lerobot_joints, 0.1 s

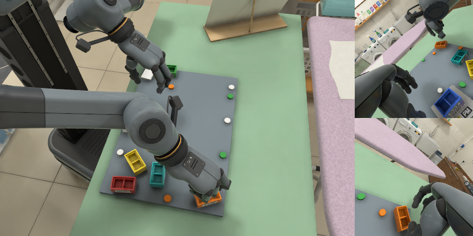R joints 64 52 -79 81 49 -46 59, 723 -202 90, 0 0 -100, 100 3 0, 15, tips 17 25 108, 26 68 109, 6 44 75, -13 40 66. L joints 35 15 -59 112 1 -106 78, 483 -47 135, 0 -1 -100, -99 -17 0, 49, tips 17 -14 124, 27 -80 125, 6 -79 125, -13 -40 66. Torso joints 727. Base. Camera 800 -404 674, -30 46 -83, 86 52 -2
{"right_j1.pos": 64.2, "right_j2.pos": 51.6, "right_j3.pos": -79.4, "right_j4.pos": 80.6, "right_j5.pos": 48.9, "right_j6.pos": -45.8, "right_j7.pos": 59.2, "right_grip.pos": 15, "right_thumb_x.pos": 17.0, "right_thumb_y.pos": 24.8, "right_thumb_z.pos": 107.8, "right_index_x.pos": 25.9, "right_index_y.pos": 68.2, "right_index_z.pos": 109.2, "right_middle_x.pos": 5.6, "right_middle_y.pos": 43.7, "right_middle_z.pos": 74.8, "right_ring_x.pos": -13.1, "right_ring_y.pos": 39.8, "right_ring_z.pos": 66.4, "left_j1.pos": 35.0, "left_j2.pos": 14.8, "left_j3.pos": -59.4, "left_j4.pos": 112.2, "left_j5.pos": 1.3, "left_j6.pos": -106.0, "left_j7.pos": 77.9, "left_grip.pos": 51, "left_thumb_x.pos": 16.7, "left_thumb_y.pos": -13.9, "left_thumb_z.pos": 123.7, "left_index_x.pos": 26.5, "left_index_y.pos": -79.7, "left_index_z.pos": 124.9, "left_middle_x.pos": 5.6, "left_middle_y.pos": -79.2, "left_middle_z.pos": 124.9, "left_ring_x.pos": -13.1, "left_ring_y.pos": -40.4, "left_ring_z.pos": 66.1, "t1.pos": 727.1, "forward.pos": 0.0, "left.pos": 0.0, "turn_left.pos": 0.0}

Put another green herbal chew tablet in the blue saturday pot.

{"right_j1.pos": 64.3, "right_j2.pos": 48.6, "right_j3.pos": -79.7, "right_j4.pos": 79.8, "right_j5.pos": 44.8, "right_j6.pos": -50.3, "right_j7.pos": 65.4, "right_grip.pos": 15, "right_thumb_x.pos": 17.2, "right_thumb_y.pos": 24.1, "right_thumb_z.pos": 107.7, "right_index_x.pos": 26.2, "right_index_y.pos": 67.6, "right_index_z.pos": 109.2, "right_middle_x.pos": 5.6, "right_middle_y.pos": 43.7, "right_middle_z.pos": 74.9, "right_ring_x.pos": -13.3, "right_ring_y.pos": 40.0, "right_ring_z.pos": 65.7, "left_j1.pos": 31.8, "left_j2.pos": 24.5, "left_j3.pos": -53.9, "left_j4.pos": 119.3, "left_j5.pos": 6.5, "left_j6.pos": -99.1, "left_j7.pos": 67.7, "left_grip.pos": 51, "left_thumb_x.pos": 16.7, "left_thumb_y.pos": -13.8, "left_thumb_z.pos": 123.7, "left_index_x.pos": 26.7, "left_index_y.pos": -79.9, "left_index_z.pos": 124.8, "left_middle_x.pos": 5.6, "left_middle_y.pos": -78.9, "left_middle_z.pos": 124.9, "left_ring_x.pos": -13.2, "left_ring_y.pos": -40.4, "left_ring_z.pos": 66.6, "t1.pos": 727.1, "forward.pos": 0.0, "left.pos": 0.0, "turn_left.pos": 0.0}
